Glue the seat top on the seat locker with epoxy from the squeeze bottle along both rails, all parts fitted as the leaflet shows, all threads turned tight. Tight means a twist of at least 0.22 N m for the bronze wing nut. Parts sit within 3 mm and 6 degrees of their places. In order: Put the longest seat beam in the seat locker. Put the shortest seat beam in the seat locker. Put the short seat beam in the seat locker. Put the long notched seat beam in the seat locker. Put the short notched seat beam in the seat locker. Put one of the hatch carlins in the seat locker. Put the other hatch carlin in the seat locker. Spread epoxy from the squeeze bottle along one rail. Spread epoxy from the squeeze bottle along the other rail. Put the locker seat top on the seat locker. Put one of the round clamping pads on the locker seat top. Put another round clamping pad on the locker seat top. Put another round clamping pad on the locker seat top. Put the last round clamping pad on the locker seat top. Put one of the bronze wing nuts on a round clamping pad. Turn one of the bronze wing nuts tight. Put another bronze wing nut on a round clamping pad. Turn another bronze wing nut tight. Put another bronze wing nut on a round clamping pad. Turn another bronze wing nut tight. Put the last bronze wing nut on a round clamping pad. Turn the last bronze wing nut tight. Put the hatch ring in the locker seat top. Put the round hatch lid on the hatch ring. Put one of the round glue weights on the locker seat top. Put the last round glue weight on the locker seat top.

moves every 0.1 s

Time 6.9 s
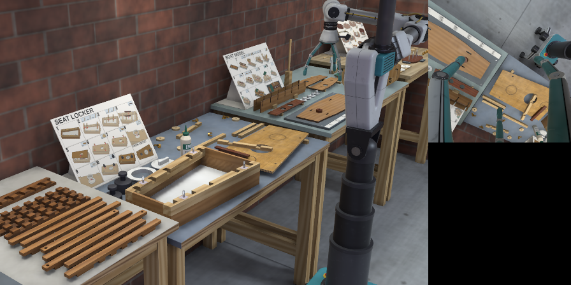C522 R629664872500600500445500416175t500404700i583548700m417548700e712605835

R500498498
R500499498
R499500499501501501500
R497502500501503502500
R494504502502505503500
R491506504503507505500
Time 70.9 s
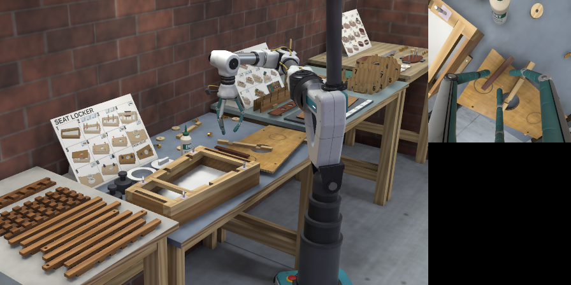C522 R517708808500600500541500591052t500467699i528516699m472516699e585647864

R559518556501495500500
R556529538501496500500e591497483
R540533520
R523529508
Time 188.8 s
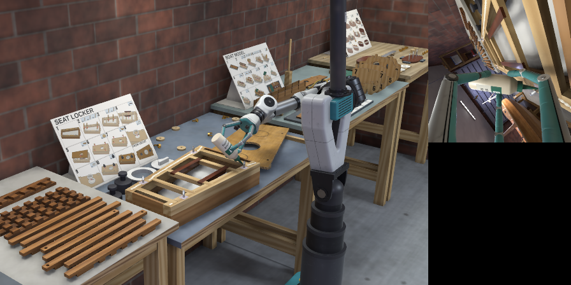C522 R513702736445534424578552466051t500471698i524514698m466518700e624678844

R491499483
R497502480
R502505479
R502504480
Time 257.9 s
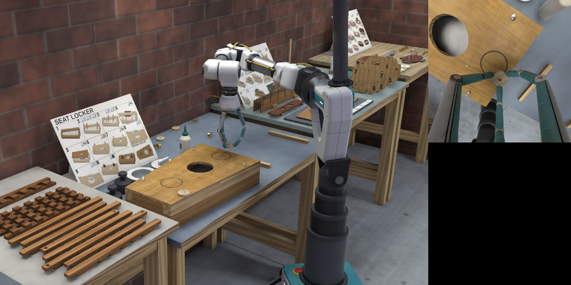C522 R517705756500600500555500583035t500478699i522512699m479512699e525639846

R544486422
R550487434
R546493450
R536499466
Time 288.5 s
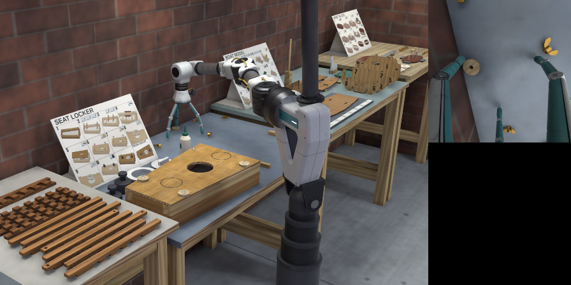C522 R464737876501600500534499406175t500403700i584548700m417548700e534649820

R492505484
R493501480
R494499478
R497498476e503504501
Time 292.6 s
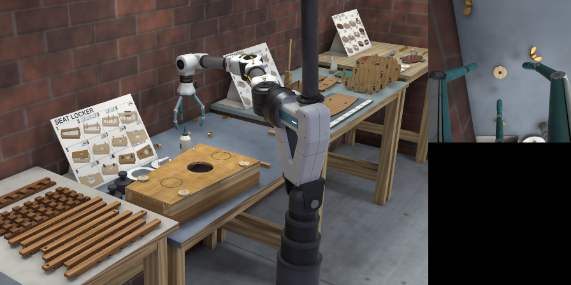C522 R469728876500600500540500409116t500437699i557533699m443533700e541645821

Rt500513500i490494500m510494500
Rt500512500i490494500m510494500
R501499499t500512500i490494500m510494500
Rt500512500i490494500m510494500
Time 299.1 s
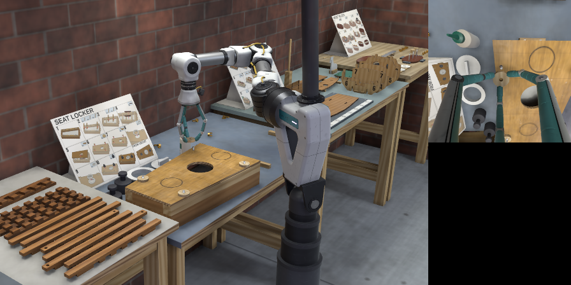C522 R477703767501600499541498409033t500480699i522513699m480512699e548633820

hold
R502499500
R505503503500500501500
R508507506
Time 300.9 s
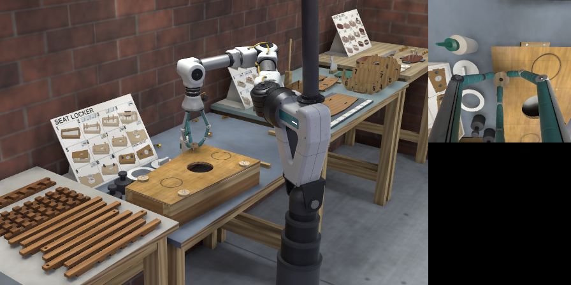C522 R481710770500600499541499409033t500480699i522513699m480512699e555632820

R501506499
R501506500
R501507500
R501507500e502504501
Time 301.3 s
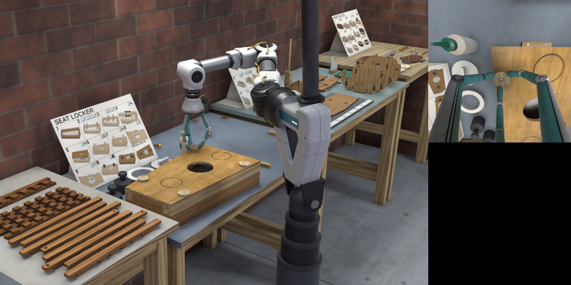C522 R480713770500600499541499409033t500480699i522513699m480512699e555632820

R501507499
R501506499
hold
hold
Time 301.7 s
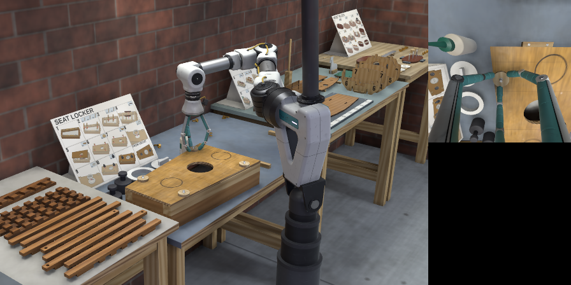C522 R481714770500600499541499409033t500480699i522513699m480512699e555633820

R501499499
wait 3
Rm508498498
hold
Rt500502499i494498499m505499499
Rt500501500i499499500m501499500
Rt500499500i501500500m499500500
Rt500499500i501501500m499501500
Rt500498500i502501500m498501500
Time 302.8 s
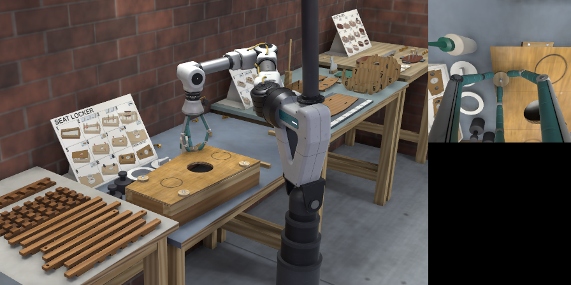C522 R481714770500600499541499409036t500478699i523514699m479513699e555633820

Rt500497500i502502500m498502500
Rt500491500i506504500m494504500
Ri508504500m493504500
Ri508504501m493503500
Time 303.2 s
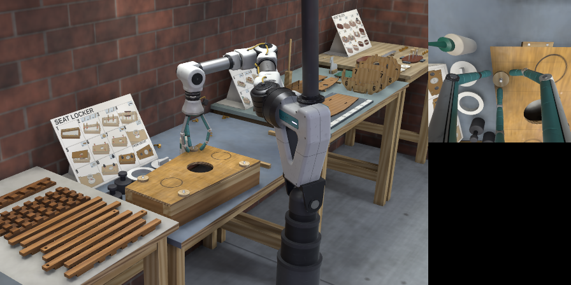C522 R481714770500600499541499409052t500470699i530517699m472516699e555633820

hold
Ri504502501m500500501
R501498499i503502501m503499500
hold
Rm502499500
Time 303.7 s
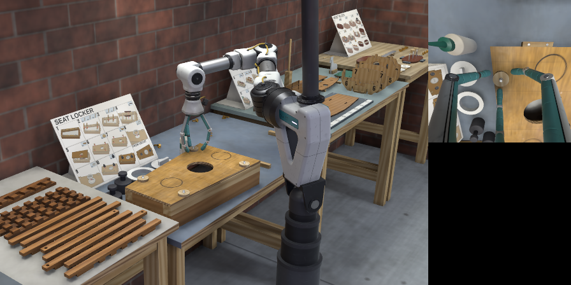C522 R481714770500600499541499409054t500469699i533519700m473516699e555633820

R501497499
R501491499i500500501
R500482500500499501500i497498500
R498467504500496501500i495497499
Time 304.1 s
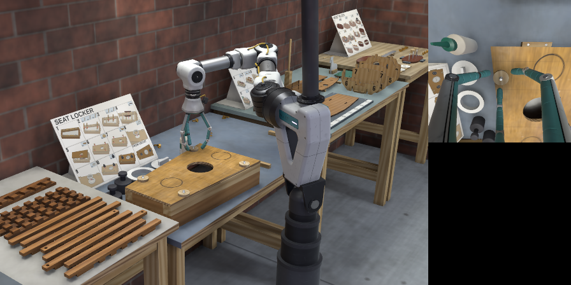C522 R480711770499600499542499409053t500469699i532518700m473516700e555633820

R493453510500491500500t500502500i494497499m502499500
R483443523500481500500i495497500e495502501
R472442537500472500500t500502500i496498500m502498500e486504501
R461453552500465500500t500504499i495497499m506496499e480507502
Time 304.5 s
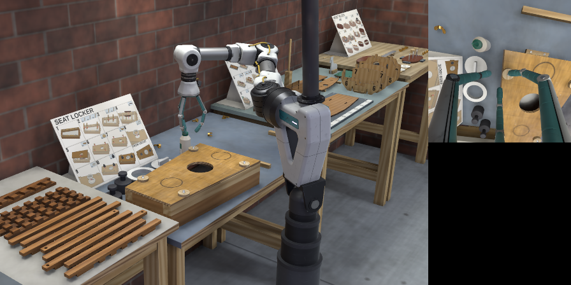C522 R475695778499600499559499419045t500471699i525515700m475514699e554632820

R454468563501463500500t500500501i499500500m500499500e475507502
R450485569501463500500t500503500i495497499m504498499e470507501
R448499571501465501500t500509498i489493497m510494497e466507500
R449515570501470501500t500501500i500499500m500501500e466507499
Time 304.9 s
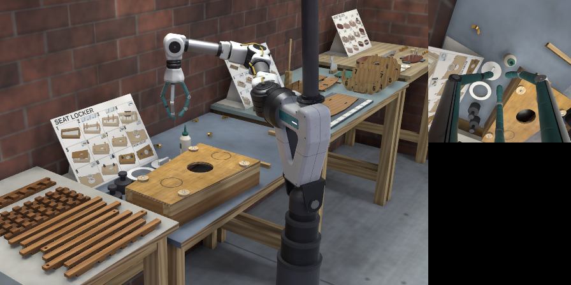C522 R459690798500600498585499447027t500479698i517510697m483509697e546634820

R452530567502475501500e466510499
R456545562502482501500i506504502m494504502
R460556556502488501500
R464566551
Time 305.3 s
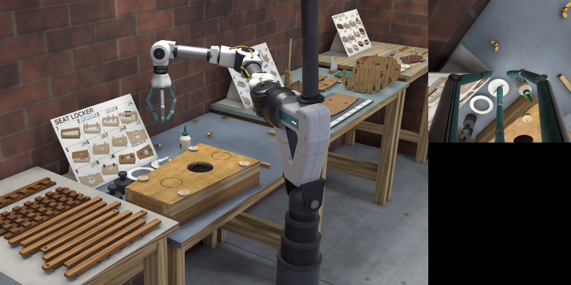C522 R445704817501600498593499464040t500474700i523513699m477514699e536637820

R467570546502497501500
R472569541
R477562533
R486550522
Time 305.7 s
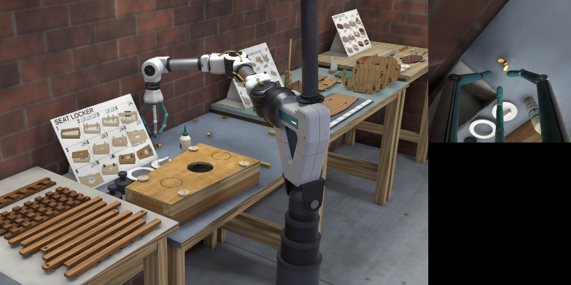C522 R436724829501600498594499466040t500474700i523513699m477514699e525641818

R493536512
R499521504
hold
hold
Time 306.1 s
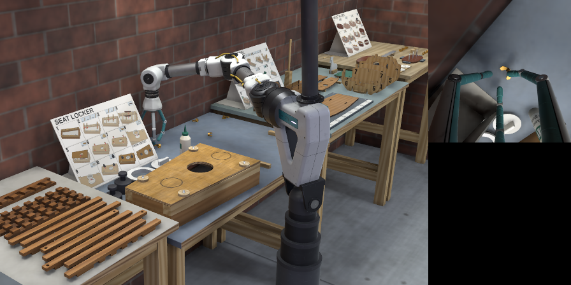C522 R434732832500600499594500466040t500474700i523513699m477514699e523643818

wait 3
R501498499
R501499499
R503503499
R504507498
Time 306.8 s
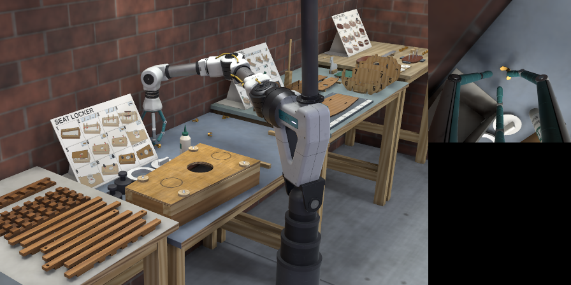C522 R434732832500600499594500466040t500474700i523513699m477514699e523643818

R504509498
R504507499e497507500
R505505502e499507500
R508503504e501503500
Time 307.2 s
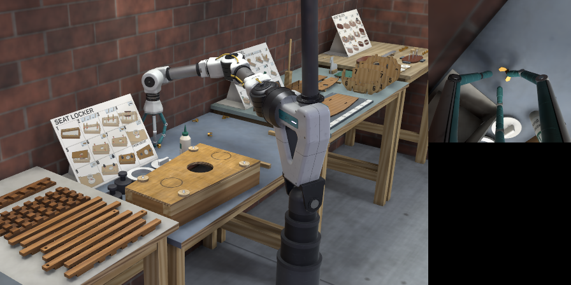C522 R435735831500600500594500466040t500474700i523513699m477514699e523643818

R509504506e501501500
R509505506
R509507505i505502502
R509508505i506503503
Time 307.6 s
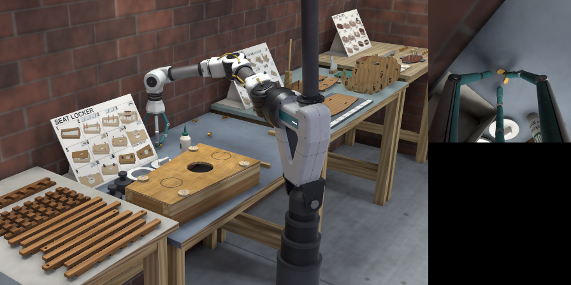C522 R438736833500600500594500465039t500474700i521513698m477514699e525643818

R508505505i504501502
R508499505i501500500
R507496504i499499499
Ri498499499
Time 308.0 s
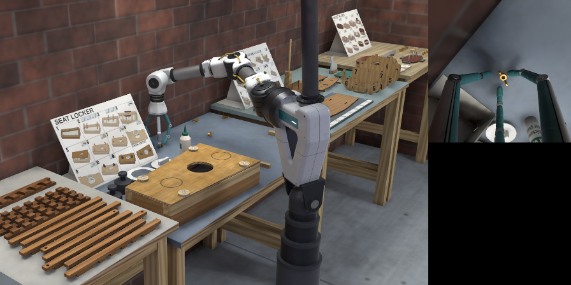C522 R440737835500600500594500466041t500474700i524514700m477514699e526642819

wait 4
R502498499
hold
hold
R504499500501501500500
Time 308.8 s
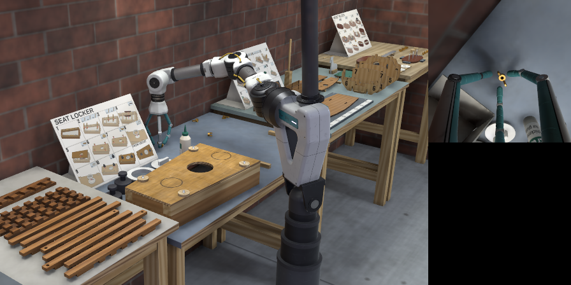C522 R440737835500600499594500466040t500474700i523513699m477514699e527642819

R505500500t500502500i498499500m502499500
R506502501501502500500t500504499i496498499m504497499
R506504501t500505499i495497499m505496499
Rt500499500i500500501m500500501
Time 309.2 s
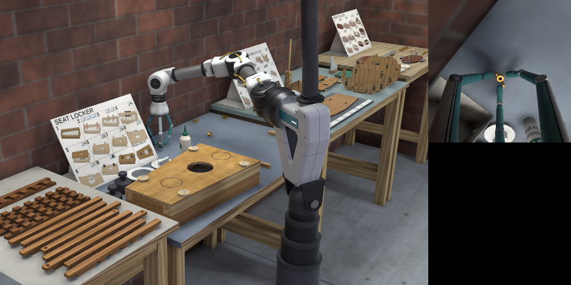C522 R441738836500600500593500464032t500478699i520511698m481511699e528642819

Rt500498501m498501501
Ri502501501
Rt500502500i498499500m502499500
Rt500504499i495497499m505497499
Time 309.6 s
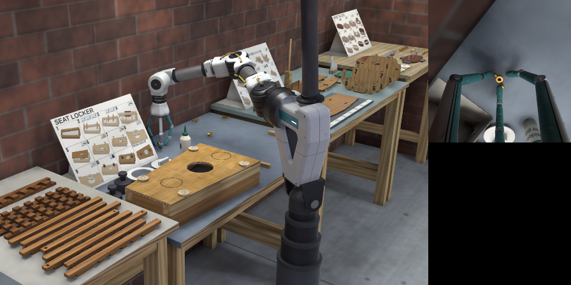C522 R442739836500600500593500464033t500477699i520511700m481511700e528642819

Rt500504499i493496498m507496498
Rt500502500i497499499m502499499
Ri499500501m501500501
Rt500503500i498499501m502499501
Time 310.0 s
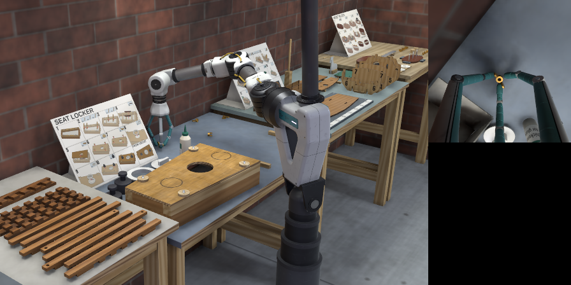C522 R442739836500600500593500464025t500480699i516509699m484509699e528642819

Rt500504501
Rt500504500i496497500m504497500
Rt500504500i496497500m504498500
Rt500505500i496498500m504498500
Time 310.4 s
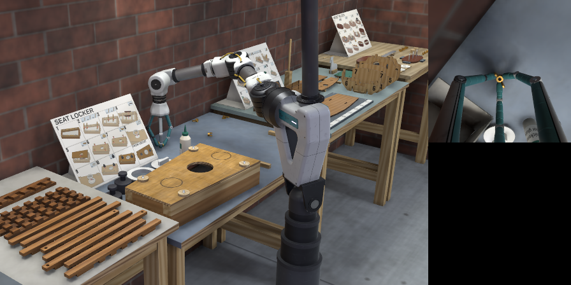C522 R442739836500600500593500464016t500485699i512507700m488507700e528642819

Rt500505500i500500499m500501500
Rt500505500
Rt500502499i496498499m503498499
Rt500503498i491495498m508495497
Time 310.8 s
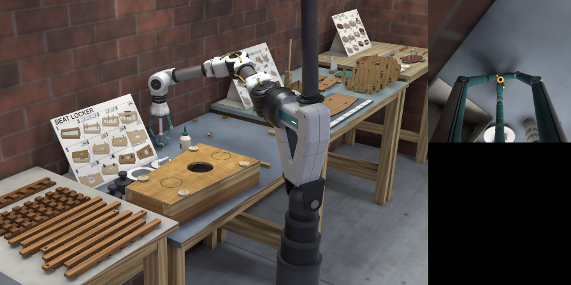C522 R442739836500600500593500464014t500488700i512507700m488507700e528642819

hold
Ri493497498
Rm507498498
hold
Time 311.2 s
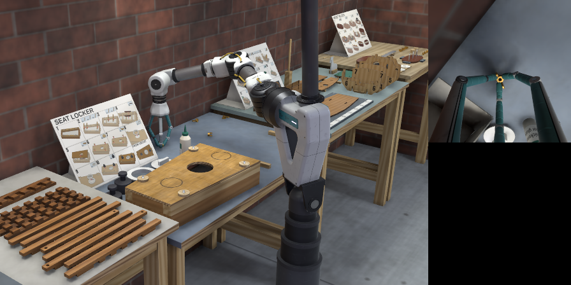C522 R442739836500600500593500464013t500488699i512506700m488506699e528642819

hold
R501489499
R501479499
R502465499
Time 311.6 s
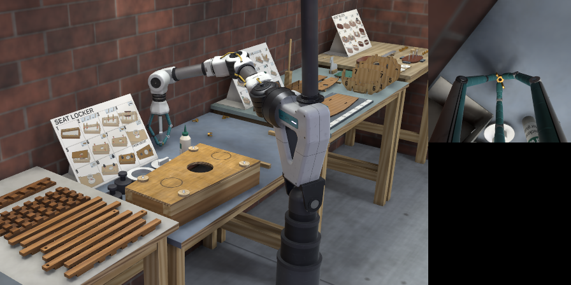C522 R442736836500600500593500464013t500488699i512506700m488506699e528641819

R502456499
R502450499e504496500
R501447498500499500500e501498500
R501442493500492500500e500498500
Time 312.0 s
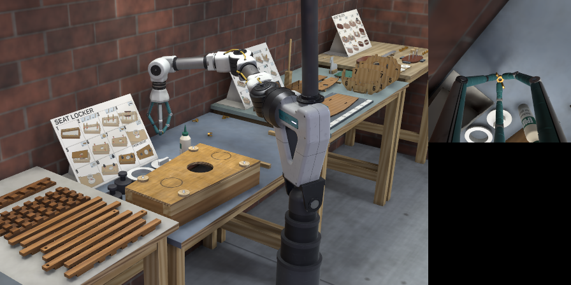C522 R442721836500600500593501464013t500488699i512506700m488506699e531639819

R501438487500483500500e500496499
R501436474500469500500e497496499
R500440461500457499500t500502500i493499498m508498498e495496498
R499451447500448499500e494501499
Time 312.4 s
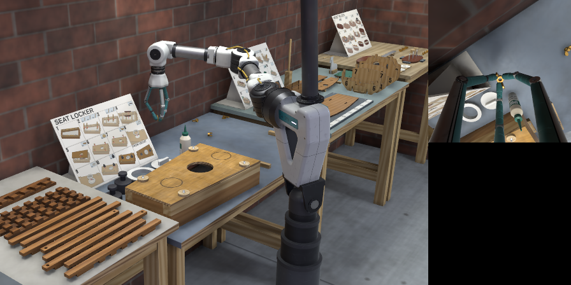C522 R441703828499600500600501496013t500488699i511507700m488506700e532638819

R499464438500443499500
R499476430500442499500
R499485425500441500500
R499491420499441500500
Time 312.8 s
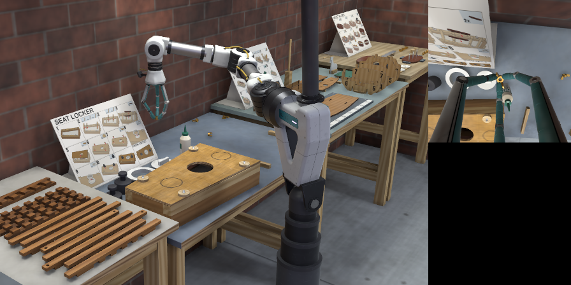C522 R441696807500600501584500554013t500488699i511507700m488506700e529638819

R499495418499441500500
R499497418499442499500
R499498417499442499500e465514491
R498499417499442499500e461517489
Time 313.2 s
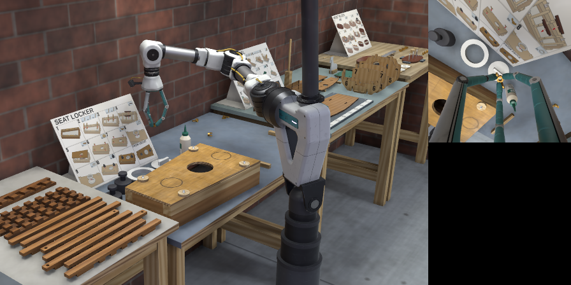C522 R440695782500600500536500593013t500488699i511507700m488506700e522640817

R499499417499442500500
R499498417499441500500
R499498417500441500500
R499498416500441500500
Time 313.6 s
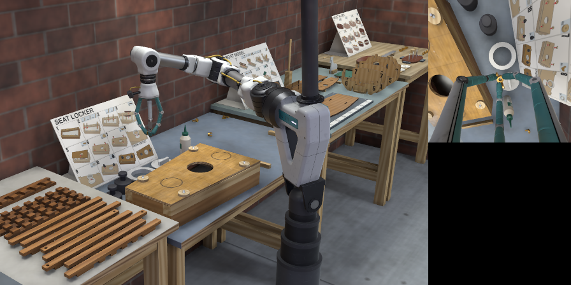C522 R439695757500600500475500597013t500488699i511507700m488506700e507646812

R499499416499442500500
R499499417499442500500
R499499417499442500500e445517459
R499500418499442500500
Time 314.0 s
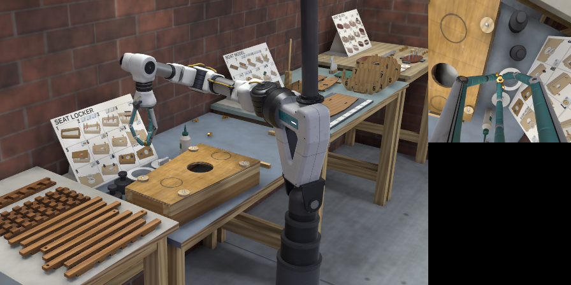C522 R439695732500600500423500564013t500488699i511507700m488506700e489652801

R499502418499442500500e449509451
R499508423499443500500e456505453
R499514430499447500500e464498458
R500521448500459501500e477499472
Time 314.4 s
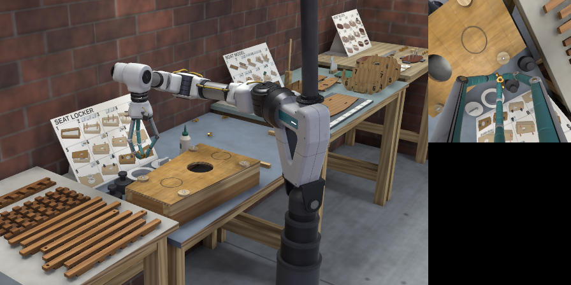C522 R438698708501600500401501510013t500488699i511507700m488506700e474654785

R501523466499473501500e488501484
R501517483499486501500
R502509493
hold
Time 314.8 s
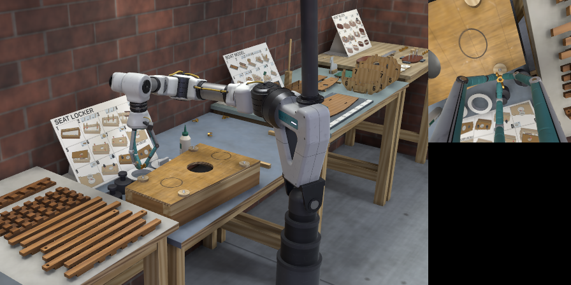C522 R438704702500600499400500493013t500488699i511507700m488506700e471655781

R502500499500499500500
R501499500
hold
hold
R503503497
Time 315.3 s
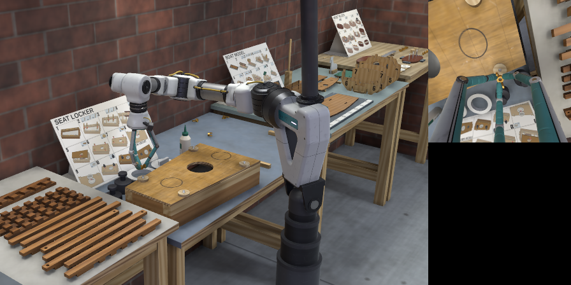C522 R438704702501600499400501492013t500488699i511507700m488506700e471655781

R505507494
R507512492
R507513491501500501500
R506509493
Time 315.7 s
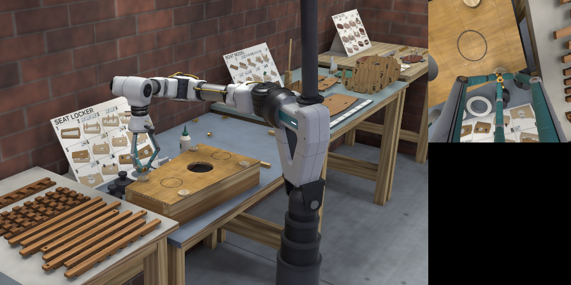C522 R439707700501600500400500492013t500488699i511507700m488506700e471656780

hold
hold
hold
hold
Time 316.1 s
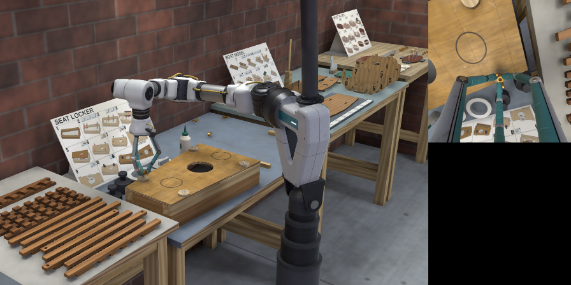C522 R440708699500600500400500492013t500488699i511507700m488506700e470656780

R501499499
hold
R501500499
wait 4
R501500500499500500500
